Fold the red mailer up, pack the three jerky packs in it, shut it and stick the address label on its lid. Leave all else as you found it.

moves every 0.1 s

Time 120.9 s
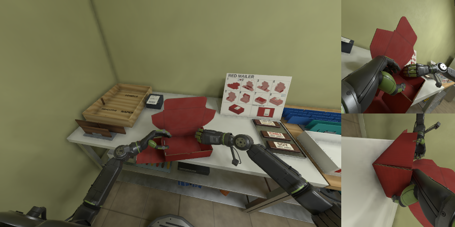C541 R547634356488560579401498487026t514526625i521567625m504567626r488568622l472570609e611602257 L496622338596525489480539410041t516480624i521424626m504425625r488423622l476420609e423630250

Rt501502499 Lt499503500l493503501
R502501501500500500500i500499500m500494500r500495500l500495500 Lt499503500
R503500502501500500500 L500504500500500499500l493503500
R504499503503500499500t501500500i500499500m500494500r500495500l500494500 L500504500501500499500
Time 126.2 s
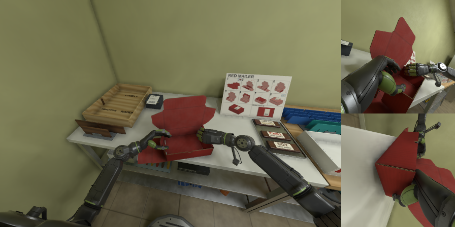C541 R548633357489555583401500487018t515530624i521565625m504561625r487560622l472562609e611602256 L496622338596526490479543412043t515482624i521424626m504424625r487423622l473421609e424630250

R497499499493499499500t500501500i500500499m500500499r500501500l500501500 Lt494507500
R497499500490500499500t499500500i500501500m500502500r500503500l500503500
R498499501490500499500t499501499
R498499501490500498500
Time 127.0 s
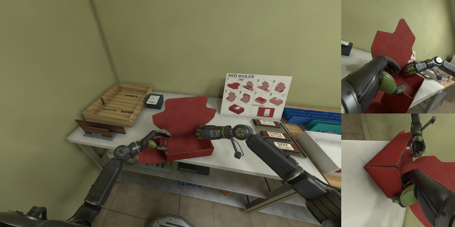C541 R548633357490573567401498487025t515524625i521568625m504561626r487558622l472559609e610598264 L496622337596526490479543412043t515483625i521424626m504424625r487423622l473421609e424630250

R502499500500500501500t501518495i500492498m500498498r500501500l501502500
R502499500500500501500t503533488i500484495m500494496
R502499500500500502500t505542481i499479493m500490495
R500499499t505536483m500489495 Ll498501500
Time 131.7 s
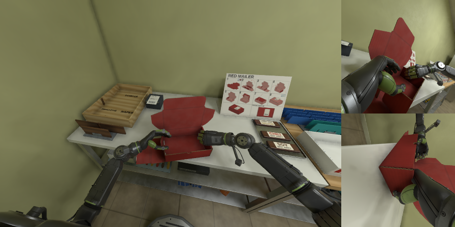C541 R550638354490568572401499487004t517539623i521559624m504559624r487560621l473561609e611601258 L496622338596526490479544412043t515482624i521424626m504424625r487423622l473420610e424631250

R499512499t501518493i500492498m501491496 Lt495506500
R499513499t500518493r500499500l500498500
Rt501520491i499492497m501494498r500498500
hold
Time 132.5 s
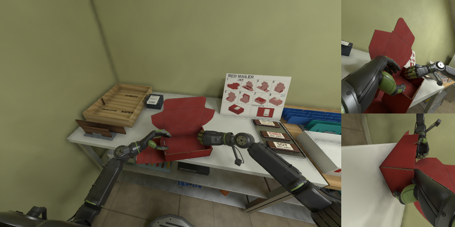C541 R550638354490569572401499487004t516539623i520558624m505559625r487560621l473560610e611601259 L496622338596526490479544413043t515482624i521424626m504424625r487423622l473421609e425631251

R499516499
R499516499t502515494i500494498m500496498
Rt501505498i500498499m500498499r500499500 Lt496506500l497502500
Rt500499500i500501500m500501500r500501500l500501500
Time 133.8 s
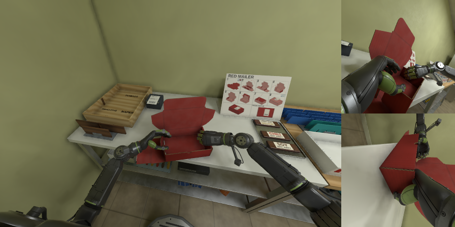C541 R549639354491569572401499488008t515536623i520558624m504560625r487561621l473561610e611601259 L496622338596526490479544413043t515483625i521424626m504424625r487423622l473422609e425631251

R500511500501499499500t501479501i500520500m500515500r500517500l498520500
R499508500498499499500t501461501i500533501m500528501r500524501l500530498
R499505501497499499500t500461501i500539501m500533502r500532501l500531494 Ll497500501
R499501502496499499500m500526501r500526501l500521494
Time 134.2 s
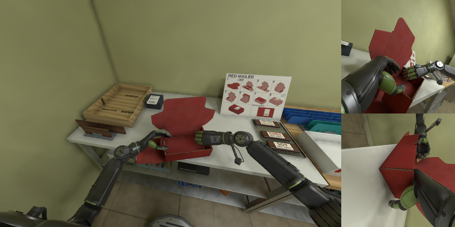C541 R549639354491572569401500487060t516508625i520584626m504582626r487582623l472587609e610601261 L496622338596526490479544413043t515483625i521424626m504424625r487423622l473422609e425631250

R499497503496500499500t499486498i501511499m500518499r500518499l500512494 L501504500t496504500
R498494502495500500500i501504499r500509498 Ll497501500
R498492501494499500500t499497499
R498492501494499499500 Lt496504499
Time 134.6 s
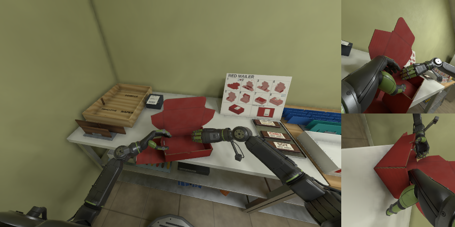C541 R548638354491578562401499486096t515488623i521604625m504606625r487606622l473601604e609599264 L496622337596526490479544412043t515483625i521424626m504424625r487423622l474421609e425631250

R498492501494500499500 Ll497501500
R498493501494500499500 Lt496504499
R499496500496500499500
hold
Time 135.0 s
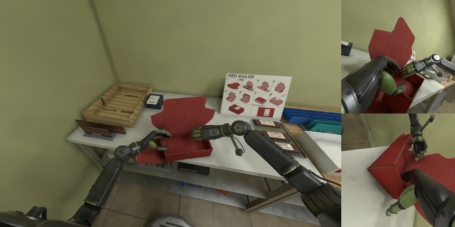C541 R548635355492583555401500486096t515488623i521604625m504606625r487607621l473601604e608596268 L496622337596526490479544412043t516482624i521424626m504424625r487423622l474422609e425631250

Lt495504500
hold
R500499499499500500500
R499499498494500498500
R499499496489500496500
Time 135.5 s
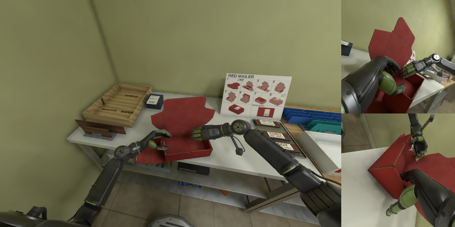C541 R548636354493585552401500486096t515488623i521604625m504606625r487607621l473601604e608596269 L496622337596526490479544412043t515482624i521424626m504424625r487423622l474422609e425631250

R499499495486500495500 Lt495504501
R499500494485501495500 L500502500
R498499494486501495500 L500492498
R498500494486501495500 L499482496
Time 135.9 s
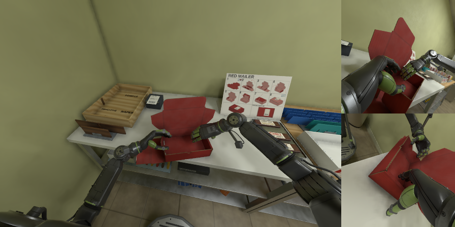C541 R548636351500595533401505486096t515488623i521604625m504606625r487607621l473601604e604592276 L496621337596526490479543412045t512485625i521424626m504424625r487423622l472422609e424630249

R499499494486500495500 L496477495t500500499l499499500
R499500494486500495500 L493479495t503497500l501499500
R499505495 L490481495t504497500
R499510498497501499500 L486485494502500501500l501500500
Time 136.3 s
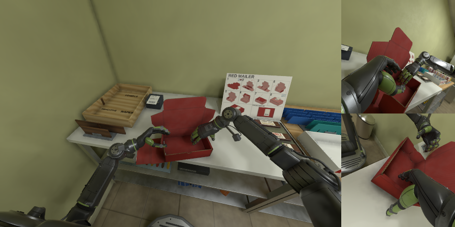C541 R547637348506599515401508486096t515488623i521604625m504606625r487607621l473601604e600589281 L494613335596526490480543412044t513483625i521424626m504424625r487423622l472421609e419629249

R501513498 L481492487509501507500
R500511499 L477499480516502514500
R501509498 L475502476519503517500
Rm499501501 L474504476520503517500
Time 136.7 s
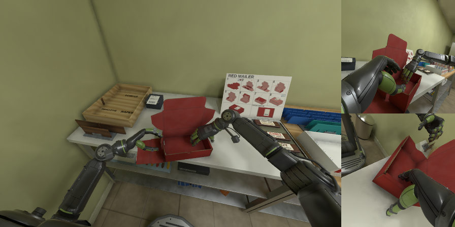C541 R547640349505599515401507486096t515488623i521605625m504606624r487607621l473601604e599591281 L484612328590544495469555423043t515483625i521424626m504424625r487423622l472421609e411625244

R501508499i500502499 L474504477520503516500
L475505477520503516500t500494500i500506500m500505500r500506500l500505500
L475511483518502513500
R501508499500500497500i500503499 L475518489516500509500t500494500m500505500r500505500l500505500
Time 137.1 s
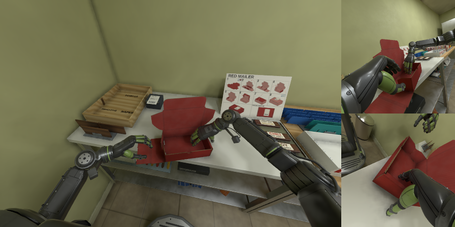C541 R547640349504599515401506486096t515488623i521604625m504606624r487607621l473601604e599591281 L474615320578562507454565440038t515480625i521427626m504427625r487427622l473424609e405621233

Ri500504499m500502502 L475522492516500507500t501495499i500504499m500501500l500503500
L475522493516500506500t501489497i500507498m500503499
Ri500503499 L475522493516499506500t500500499i501500500m500501500
Ri501500500 L477521493515499506500t500503501
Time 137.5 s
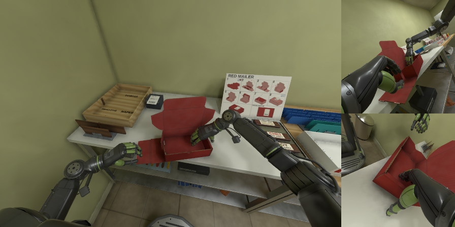C541 R547640349503599515401505486096t515488623i521607624m504606625r487607621l473601604e599591281 L461626316571566526446574459023t516471623i521434625m504431625r487430622l473428609e410621223

Ri500499501 L486513496509500504500
Rm500503501 Li500499500
hold
hold
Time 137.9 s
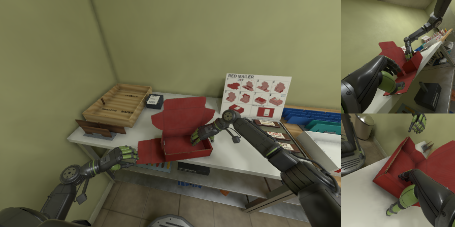C541 R547640349503599515401505486096t515488623i521605625m504605626r487607621l473601604e599591281 L457629315568566531444575465030t515476625i521431625m504431625r487430622l473428609e411621221

hold
hold
Rm500504500 L499500501
hold
hold
R500508499
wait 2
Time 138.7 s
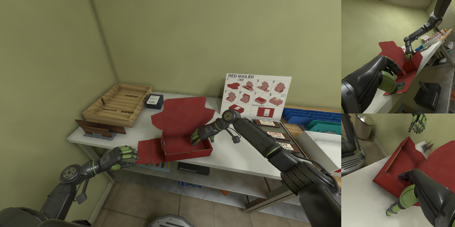C541 R547640349503599515401505486096t515488623i521605625m504606625r487607621l473601604e599591281 L457629316568566531444575465030t515476625i521431625m504431625r487430622l473428609e411621221

L497512501504499501500
Rm500504500 L495525502508499501500
L499531507
L505531512502500500500
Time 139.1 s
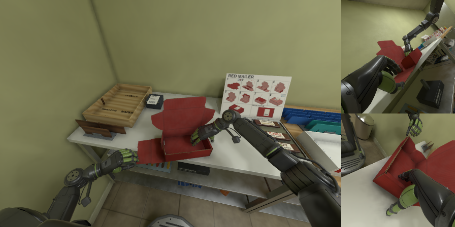C541 R547640349503599515401506486096t515488623i521605625m504606625r487607621l473601604e599591281 L456638317568564536444577470030t515476625i521431625m504431625r487430622l473428609e416624222

L516521513
Rm500504501 L525508511
L519493507
Ri500502499m499505501 L507483503
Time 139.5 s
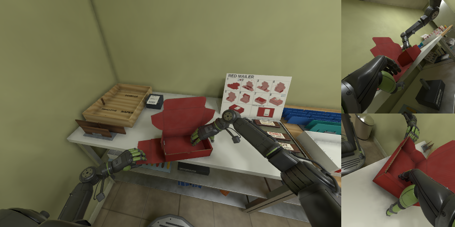C541 R547640349503599515401505486096t515488623i521605625m504606625r487607621l473601604e599591281 L464642322568564536443577470030t515476625i521431625m504431625r487430622l473428609e420627226

L501479500
L501478500
Ri500502499 L503475501
Rm500505500 L506472502t500500499
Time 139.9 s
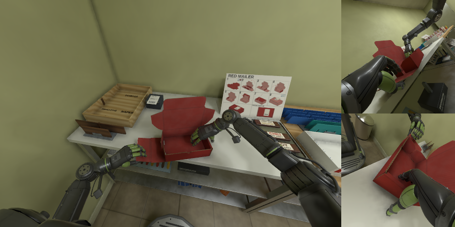C541 R547640349503599515401505486096t515488623i521603625m504606626r487607621l473601604e599591281 L464634322567564536443577470030t515476625i521431625m504431625r487430622l473428609e417626226

L509470502
Ri501505499 L511470502e490497506
Re499498502 L515471502t500497500
Ri501505498 L519472503
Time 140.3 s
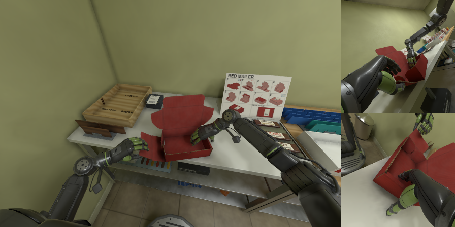C541 R547640349503599515401505486096t515488623i521605624m504606626r487607621l473601604e599591281 L470620323567564536443576470032t515478624i521431625m504431625r487430622l473428609e414625229

Ri500501500 L522474503t500496500
Rm500505499 L524477504t500496499
L526481504t500496499
Rm500504500 L529484504
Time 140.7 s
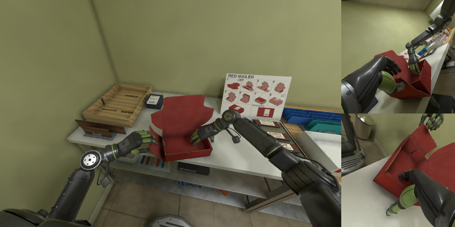C541 R547640349503599515401506486096t515488623i521607624m504607625r487607621l473602604e600590281 L480611324567565536443576470030t515476624i521431625m504431625r487430622l473428609e413626235

L531487504t500497500
L527489504
Ri500499500 L504497500
L480506496
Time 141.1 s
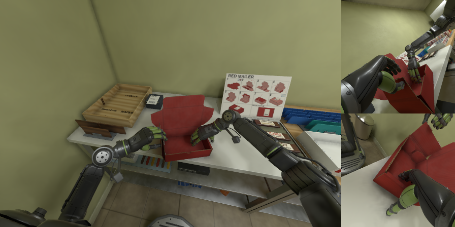C541 R547640349503599515401505486096t515488623i521606624m504607625r487607621l473602604e599590281 L489607325567564536443576470028t515474624i521431625m504431625r487430622l473428609e415627241

L467512494e489493478
Rm499503501 L464515493t501500500e492494476
L462523492
L460529490t501501500
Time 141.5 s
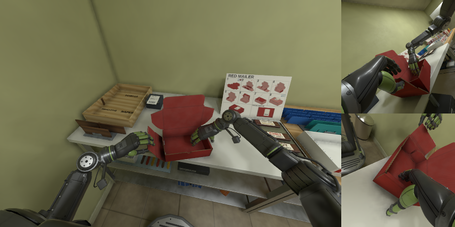C541 R547640349503599515401505486096t515488623i521606624m504606625r487607621l473602604e600590281 L474614322567564537443577470028t515474624i521431625m504431625r487430622l473428609e412624231

L459526484t500502500
L461519481499499501500t499500500r500502500l500502500
L470513493497495504500t500494499i500503500m500501500
L479510509495491507500t500499500i499500500m499500500
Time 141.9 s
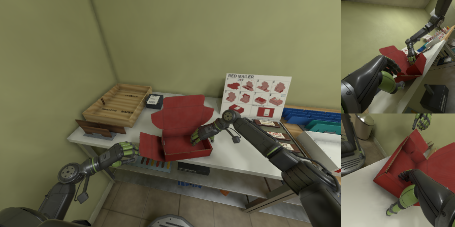C541 R548640349503599515401506486096t515488623i521606624m503606625r487607621l473602604e600590281 L458623317565566538443575467027t515473624i521431625m504431625r488431622l473429609e411621220

L483508518494489509500t501493498i500504499m500502499
L484507519495490509500t500502501i500501500m500501500
Rm501503501 L490504511497494505500
L497501504i500499501
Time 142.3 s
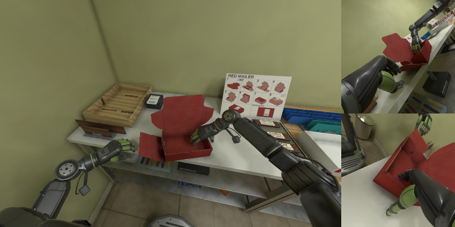C541 R547640349503599515401505486096t515488623i521606624m504606625r487607621l473602604e600590281 L452626324552575540441566454024t515472624i521433625m504432625r488432622l473430609e406619222

Li500499500
hold
Rm500504500 L501501502500499501500
L504508512498496502500
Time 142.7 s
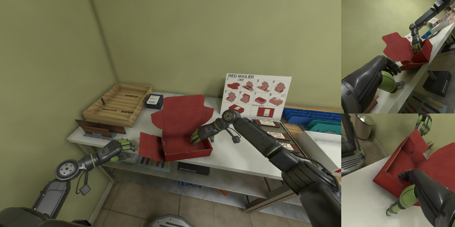C541 R547640349503599515401505486096t515488623i521606624m504606625r487607621l473602604e600590281 L452626324551576541441565453026t515473625i521433625m504432625r488432622l473430609e406619222

L509513521497494503500
L516506520499497502500
L523495513502502499500
L524486508503507496500
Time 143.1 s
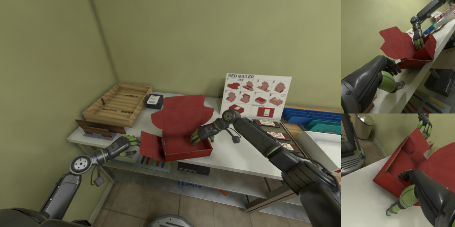C541 R547640349503599515401505486096t515488623i521606624m504607625r487607621l473602604e600590281 L458628332549577541441564450026t515473625i521433625m504432625r488432622l473430609e407621229

L522482506503511496500
L521481506503514496500
Rm500503501 L521481507502514496500
L523483507501512498500
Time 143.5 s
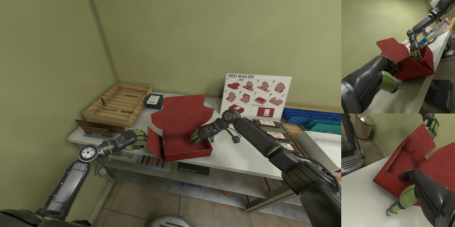C541 R547640349503599515401505486096t515488623i521606624m504607625r487607621l473602604e600590281 L468621334560572534437569465026t515473625i521433625m504433625r488432622l473430609e407623242

L525487507501511499500
L526489507500510500500
L528491507500508500500
L533495509502506502500
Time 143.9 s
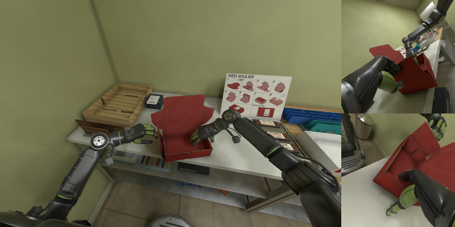C541 R547640349503599515401505486096t515488623i521606624m504606625r487607621l473602604e600590281 L480616337565572525433569475026t515473625i521433625m504433625r488432622l473430609e408623255

L535499510504503505500
L527503509506500510500
L517507507508497513500
L510509507510495515500i500497501
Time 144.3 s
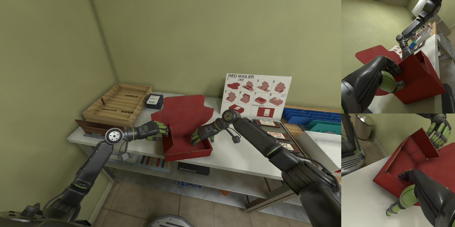C541 R547640349503599515401505486096t515488623i521606624m504606625r487607621l473602604e600590281 L491617341555578530423561481025t515473625i521435625m504432625r488432622l473430609e412623264

L506510507511494516500i500497501
L503511507512494515500
L501511506512496513500i500498501
L500507504508498509500
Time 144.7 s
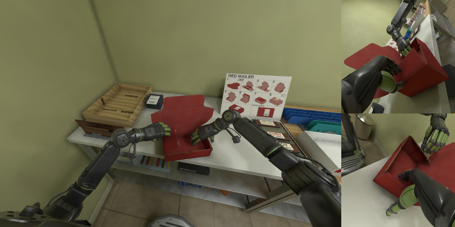C541 R547640349503599515401505486096t515488623i521606624m504607625r487607621l473602604e600590281 L492621344536581546414548483026t515473625i521432626m504432625r488432622l473430609e412623266

Rm499503500
Li500501500
Li500502499
L500502501501500501500t500501499
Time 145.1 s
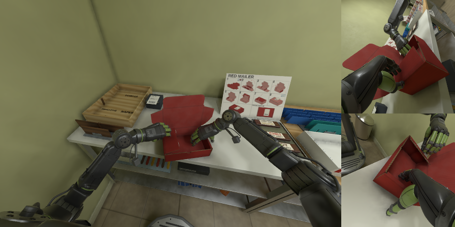C541 R547640349503599515401505486096t515488623i521606624m504607625r487607621l473602604e600590281 L492622345531581550411544485027t515473625i521430626m504432625r488432622l473430609e413623266

Rm500503501 L501507501504499506500i500503499
L502513501508499513500e509505498
L503515502511498518500t501500500i500502500r500504500l500504500
L504513503512496519500t501493499i500504499m500502500r500505500l500505500
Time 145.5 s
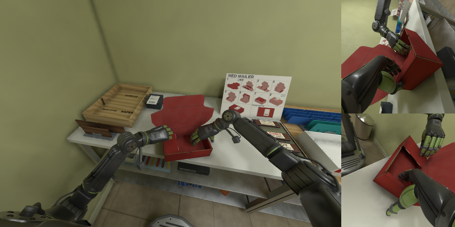C541 R547640349503599515401505486096t515488623i521606624m504607625r487607621l473602604e600590281 L492626346517578560405530487028t515475624i521431625m504432625r487433622l473431609e416624265

L503512503513496519500t501492499
L502512503513497518500
L501513504512498515500t501492499
L501513504510499511500t502492498i500503499
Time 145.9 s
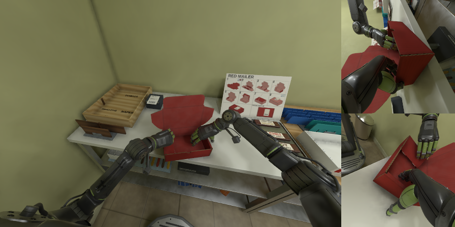C541 R547640349503599515401505486096t515488623i521606624m503607625r487607621l473602604e599590281 L492630348493565576401506486025t514473624i521433625m504434625r488437622l473434609e421627264

Rm501503501 L500510504507500507500t502490498i500504499m500501499r500501500l500501500
L500506504505500504500t502489497i500505499
L498504504504500502500t502488497m500502499
L496503503503500502500t502487497
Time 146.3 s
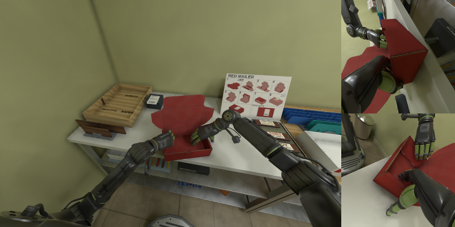C541 R547640349503599515401505486096t515488623i521606624m504606626r487607621l473602604e600590281 L492632349489558581401501486021t514471623i521434624m504436624r488438622l473435609e421628262

Rm501503500 L495503503502500502500t503487497i500505499
L496502503502500501500t503488497i500507499m500501500
L496502502503500501500t503488497i500508499m500502500l500501500
L497501501t502488497i499509498r500501500
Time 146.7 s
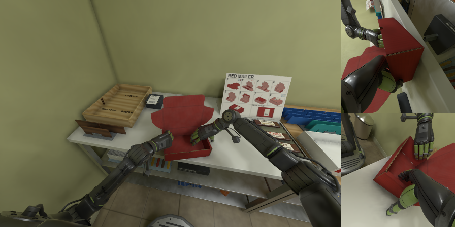C541 R547640349503599515401505486096t515488623i521606624m504607625r487607621l473602604e599590281 L490632349488555583401500486014t515466622i521435625m504438624r488438622l473436609e420628260

L498500501502500500500t502488497i499510498m500503500r500502500l500502500
Rm502502501 L499499501502500500500t502487496i499511497m500503499r500502500
Rm502501501 L499499501t503485495i500513496m500504499r500502500l500502500
Lt503484495i500514496r500502500l500502500
Lt503483494
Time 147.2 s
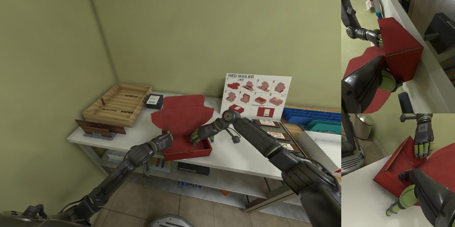C541 R547640349503599515401505486096t515488623i521606624m504607625r487607621l473602603e599590281 L490632349488553584401500486012t515465623i522436625m504440624r488441622l473439609e420628259

Lt502481493i499515495m501504498
L500500501499500500500t502485495i499512497m500503499
Rm502500501 L504502500491500500500t500495499i500504499m500501500
L508503499482500499500t500501500i500499500m500499500r500498500l500498500
L508505497481500499500t501502500i500496500m500496500r500496500l500496500
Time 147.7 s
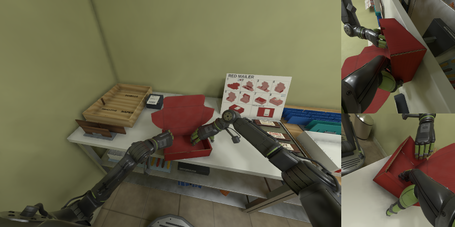C541 R547640349503599515401506486096t515488623i521606624m504606625r487607621l473602603e600590281 L492632349488563577401499486016t513469624i521436625m504440624r488441622l473439609e422627265

L507506496483500500500t502502499i500494500m500494500r500494500l500494500e513499517
L505507496485500501500t503503500i500494500m500492501r500490500l500491500
Rm501501501 L503505496486500500500t503502500i500495500m500494501l500492500
L502504496487499500500t503501500m500496501
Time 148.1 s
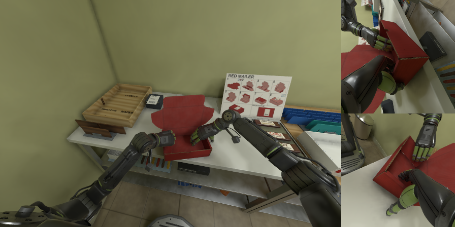C541 R547640349503599515401505486096t515488623i521606624m505607625r487607621l473602603e599590281 L493636347488579561401495486033t514477624i521427625m504432625r488431622l473429609e426626271

L501504496487499500500
L501504496487499499500
Rm501500501 L500503497488500499500i500499500m500505500r500506500l499504500
L498502498493500499500t500499500i500501500m500505500
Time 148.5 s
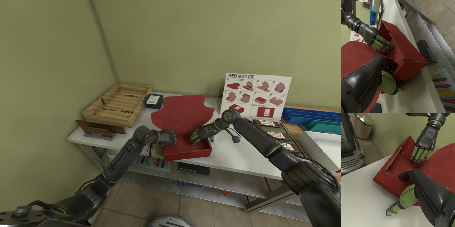C541 R547640349503599515401505486096t515488623i521606624m504607625r487607621l473602603e599590281 L494638345488589545401493486036t515479624i521425625m504431625r488431622l473428609e428625276

L496500499t500490498i500505499m500501499r500502500l500503500
Rm500500502 L494500499t502474493i500513497m500504498
L494499499t504463486i499519495m501509496
L496498499500500497500t504465485i499519495m501511496
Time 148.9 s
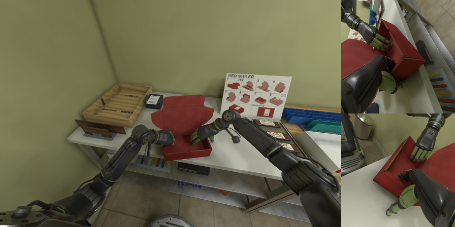C541 R547640349503599515401505486096t515488623i521606624m504606625r487607621l473602603e600590281 L491638345488589543401494486021t515468623i521431624m504433625r488433622l473431609e427625275

L498497499500500495500t504468485i499520494m501513495r500503500l500502500
L499497499501500494500t504469486i500521494m500514495l500503500
L500496499502500493500t504470486i500520494m500514496r500504500l500504500
L501495499502500492500t504471486r500504500l500504500
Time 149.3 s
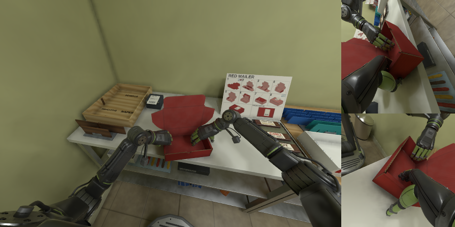C541 R547640349503599515401505486096t515488623i521606624m504605626r487607621l473602603e600590281 L490638345495590543401502486004t516460621i521442623m504441622r488436622l473434609e424625272

L502495499501500493500t504472486m500509497r500505500l500505500
Rm501503500 L502496499501500495500t504471485i499513495m500511496l500504500
Lt504470485i499514495r500504500l500503500
Rm500503500 L503496500t504469484m501512495r501507497l500503499
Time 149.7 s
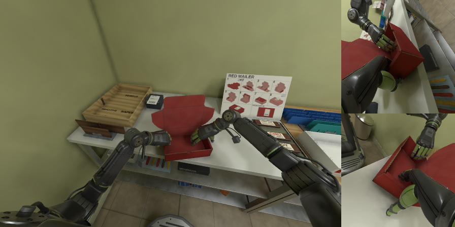C541 R547640349503599515401505486096t515488623i521606624m504605625r487607621l472602603e600590281 L490638344501590544401509486004t516461622i521442623m503441624r487440622l473438610e423626269

Rm500503500 Li499514494r501508497
L503496500502500500500t504470485i499512495m501511496
Rm500503501 L503496500508500502500t503473487i499510496m501509496r500505498
L502497499514499503500t503475489i499509497l501501500
